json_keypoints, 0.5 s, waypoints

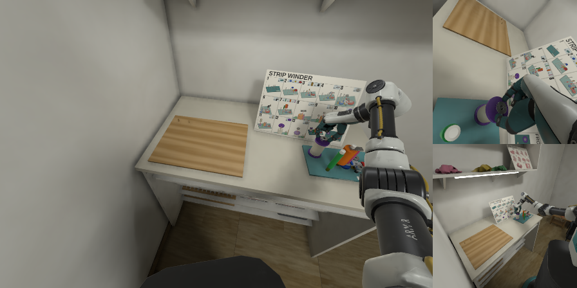R 535 -532 115, 0 0 -100, 71 70 0, 16, tips 15 25 124, 15 69 126, 6 44 74, -10 40 66, -21 39 59. Base. Head -8 43. Camera 102 -17 598, 68 -10 -72, -14 -99 0
{"arm": {"points": [535.0, -532.2, 235.1, 522.1, -544.9, 115.1, 548.0, -519.2, 115.2], "thumb": [15.4, 24.8, 124.0], "index": [15.0, 69.0, 125.5], "middle": [6.0, 43.6, 73.9], "ring": [-10.3, 40.0, 65.8], "little": [-21.4, 39.1, 59.5]}, "base": [0.0, 0.0, 0.000], "head": [-0.141, 0.752]}

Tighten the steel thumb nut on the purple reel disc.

{"arm": {"points": [533.3, -532.5, 233.9, 520.5, -545.3, 113.9, 546.1, -519.9, 113.8], "thumb": [15.5, 25.3, 123.9], "index": [14.7, 68.6, 125.5], "middle": [5.9, 43.9, 74.2], "ring": [-10.4, 40.0, 65.0], "little": [-21.0, 39.0, 59.6]}, "base": [-0.1, 0.0, 0.000]}
